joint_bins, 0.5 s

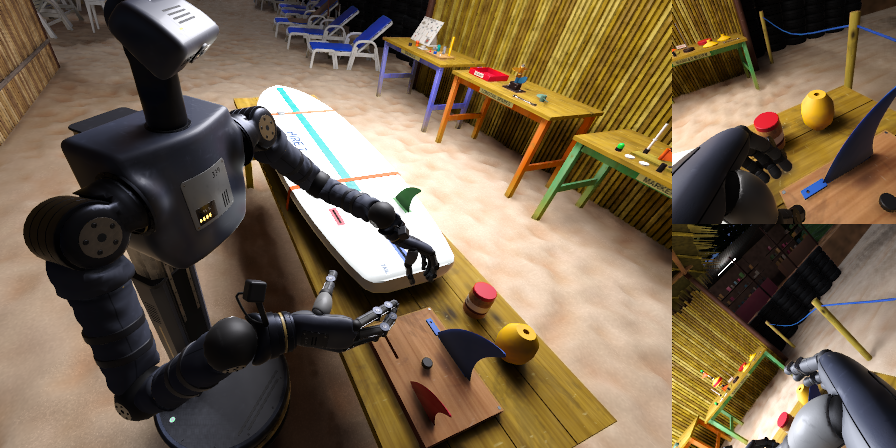R joints 13 13 -2 132 -127 62 -111, 488 -69 453, 15 98 -10, 99 -15 -1, 96, tips 15 -12 123, 21 106 124, 4 106 125, -13 107 122, -28 104 102. L joints 20 39 -26 109 14 -70 79, 589 256 205, 31 -33 -89, -81 -59 -7, 38, tips 15 -20 125, 21 -73 126, 4 -73 125, -12 -74 122, -28 -75 109. Torso joints 783. Base. Camera 555 -428 895, -25 73 -64, 91 40 9

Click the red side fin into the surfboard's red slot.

127 128 128 128 128 127 127 255 128 128 128 128 128 128 128 128 128 128 128 128 128 128 128 157 69 92 89 81 118 144 100 128 128 128 128 128 128 128 128 128 128 128 128 128 128 128 129 128 128 128
